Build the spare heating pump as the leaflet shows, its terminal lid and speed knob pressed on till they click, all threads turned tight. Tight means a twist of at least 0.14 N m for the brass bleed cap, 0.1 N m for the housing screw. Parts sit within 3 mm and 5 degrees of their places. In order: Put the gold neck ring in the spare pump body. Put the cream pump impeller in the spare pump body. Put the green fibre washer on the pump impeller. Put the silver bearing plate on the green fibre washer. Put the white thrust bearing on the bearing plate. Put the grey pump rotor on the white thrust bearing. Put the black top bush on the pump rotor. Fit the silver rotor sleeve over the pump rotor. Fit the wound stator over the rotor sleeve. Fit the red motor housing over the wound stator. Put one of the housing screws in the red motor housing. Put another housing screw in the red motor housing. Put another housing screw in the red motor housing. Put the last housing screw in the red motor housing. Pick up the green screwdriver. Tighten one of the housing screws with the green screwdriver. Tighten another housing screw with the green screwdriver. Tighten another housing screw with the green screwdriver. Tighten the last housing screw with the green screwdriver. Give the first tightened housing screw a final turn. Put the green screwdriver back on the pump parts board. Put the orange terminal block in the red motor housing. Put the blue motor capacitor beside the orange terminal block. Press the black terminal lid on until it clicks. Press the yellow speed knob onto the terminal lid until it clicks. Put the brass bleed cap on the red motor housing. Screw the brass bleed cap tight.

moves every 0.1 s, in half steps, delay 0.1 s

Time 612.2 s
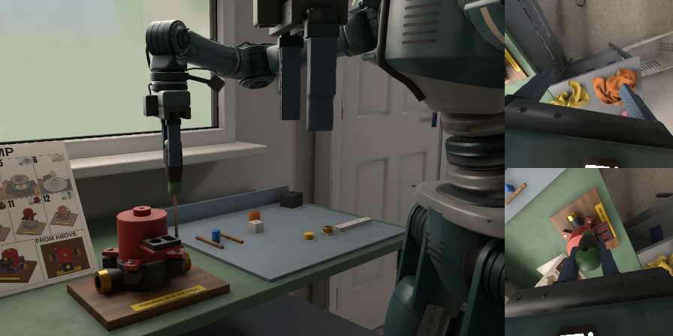C509 R465535472501600500548500412031e503490536 L512507366501600499513499401110e565463314

R503500495500378500500
R505500496500378500500
R507500497502376501500
R506498499502378501500e498484503
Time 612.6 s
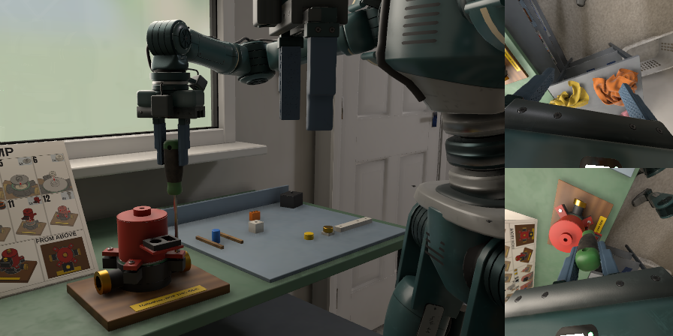C509 R465535471501600500598499482031e502488536 L512507366501600500513499401110e565463314

R504500501500378500500
R504498501500376500500
R506500502500376500500
R505498503500376500500
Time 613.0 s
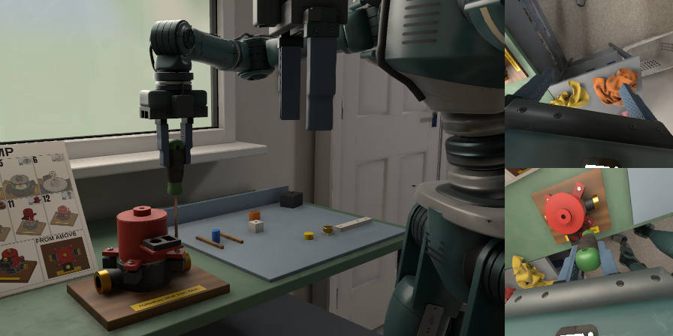C509 R467535471500600500575500566031e502485537 L512507366501600500513499401110e565463314

R504500505500378500500e501488508
R501502506500378500500
R501506506500376500500
R501510506500392500500
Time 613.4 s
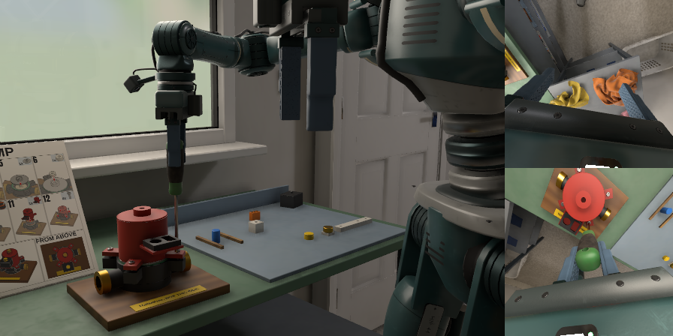C509 R467535472500600500495500600031e502483539 L512507366501600500513499401110e565463314

R500508500500476500500
R500506497500568500500e498500496
R499506494500614500500
R496506495500624500500
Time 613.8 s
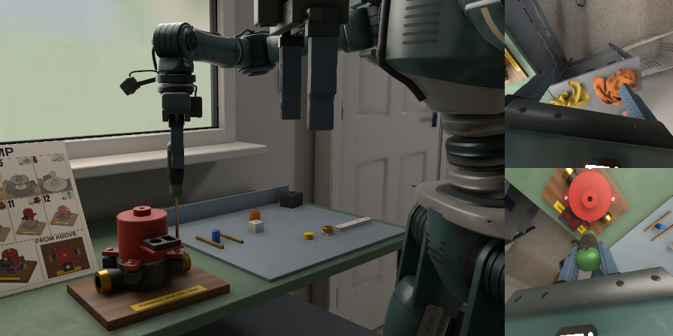C509 R467536472500600500496500600031e502483539 L512507366500600500513499401110e565463314

R496504495500624500500
R496504495500624500500
R495504497502626501500
R494504498500626500500
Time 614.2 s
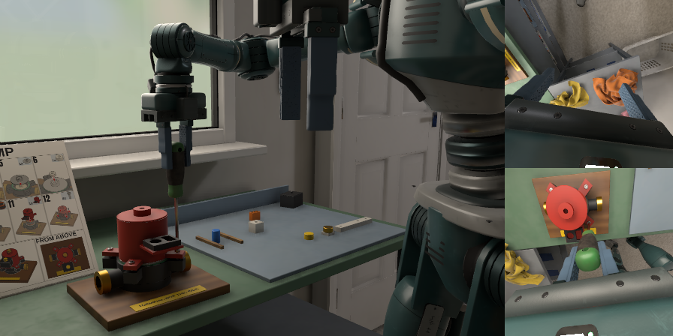C509 R467536471501600500576499566031e502485537 L512507366500600500513499401110e565463314

R494504501499626502500e501508498
R494504501499624502500
R493504503500626500500
R493504503500626500500
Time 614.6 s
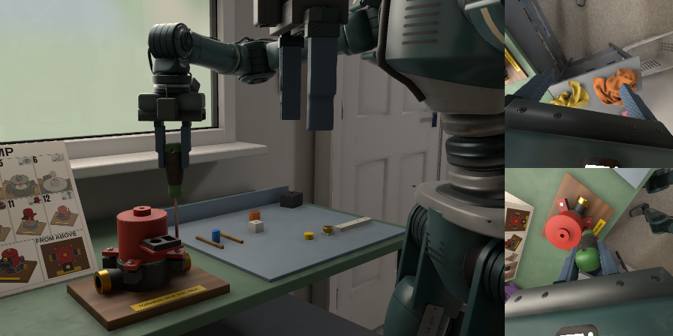C509 R466536471501600500598499481031e502487537 L512507366500600500513499401110e565463314

R495504504500624500500
R497504505502626501500e503510500
R498504506502626501500
R498504506500626500500
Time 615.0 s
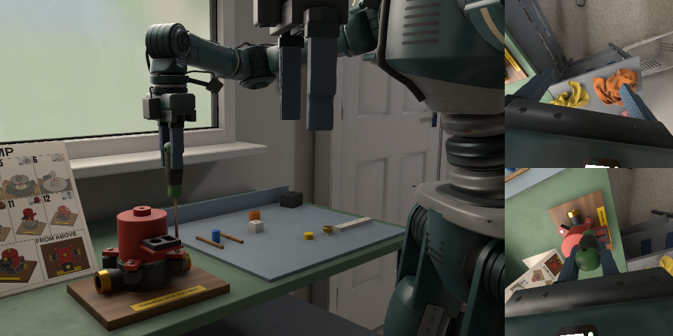C509 R465536472501600501546500411031e503490536 L512507366500600500513499401110e565463314

R500504507499624502500
R501504506499624502500
R502504504500626500500e506514502
R503504502500624500500
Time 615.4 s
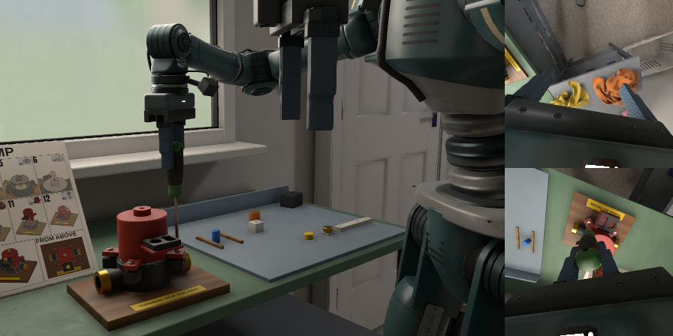C509 R465536473501600500460500408031e504493536 L512507366500600500513499401110e565463314

R505504503502626501500
R506502502499626502500
R504496501499626502500
R503490500500608500500e502510494
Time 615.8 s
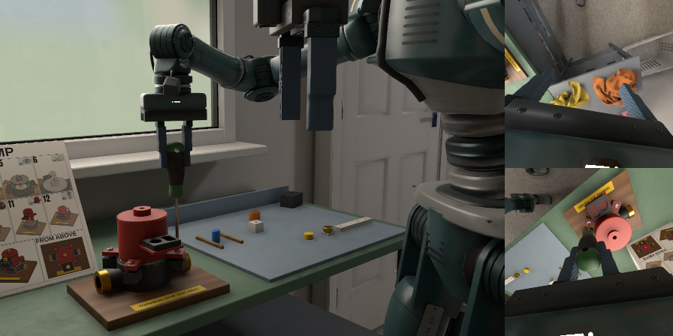C509 R466536474501600500403501475031e505497536 L512507366500600500513499401110e565463314

R500490500500524500500e497492500
R497496500500432500500
R494500501500386500500
R494500501500378500500
